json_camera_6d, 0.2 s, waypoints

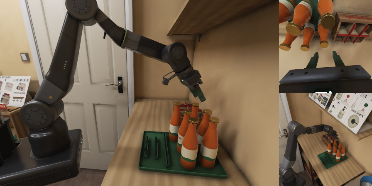R 264 15 561, 58 77 29, -7 -30 95, 48. Base. Camera 414, -1 -96 -29
{"arm": {"position": [0.264, 0.015, 0.561], "rotation": [-0.814, 0.569, 0.115, -0.075, -0.299, 0.951], "gripper": 0.048}, "base": [0.000, 0.000, 0.000]}

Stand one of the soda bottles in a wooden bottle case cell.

{"arm": {"position": [0.263, 0.020, 0.561], "rotation": [-0.812, 0.572, 0.115, -0.073, -0.295, 0.953], "gripper": 0.048}, "base": [0.000, 0.000, 0.000]}
